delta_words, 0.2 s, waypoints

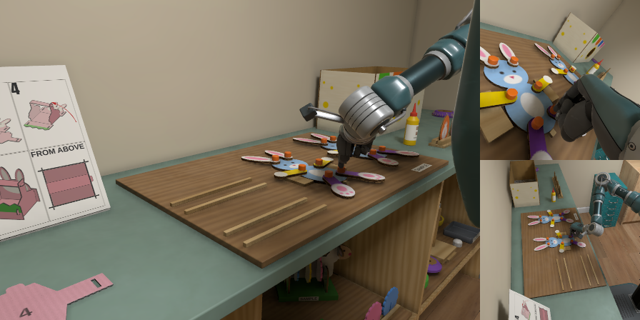R 238 263 825, 0 94 34, 28 -33 90, 0, tips 21 44 80, 17 49 125, 6 44 75, -10 40 66, -23 39 60. Base. Camera 312, 0 30 95, 100 -1 0

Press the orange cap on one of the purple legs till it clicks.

R right 2 down 10 tipnear 1t501500501i500499500m500500500r500500500l500500500 B500500500
